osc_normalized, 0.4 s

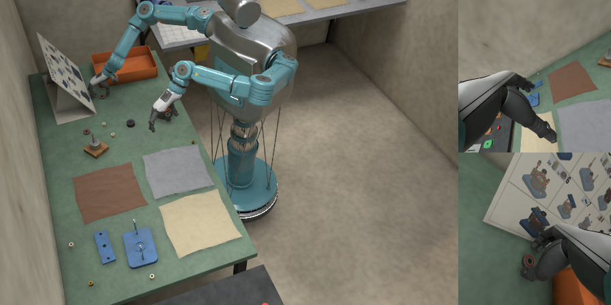R 490 -564 25, 0 0 -100, 75 -66 0, 48, tips 15 15 124, 21 78 125, 4 78 125. L 564 91 345, 0 0 -100, -100 0 0, 96, tips 15 12 123, 21 -106 124, 4 -106 125. Base. Camera 1272 1131 1512, -49 -47 -73, -72 69 3

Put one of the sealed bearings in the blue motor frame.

[-0.003, 0.003, -0.022, -0.009, -0.002, 0.000, 0.01, 0.000, 0.000, 0.000, 0.000, 0.000, 0.000, 0.000, 0.000, 0.000, 0.000, 0.000, 0.000, 0.000, 0.000, 0.000, -1.00, 0.000, 0.000, 0.000, 0.000, 0.000, 0.000, 0.000, 0.000, 0.000, 0.000, 0.000, 0.000]
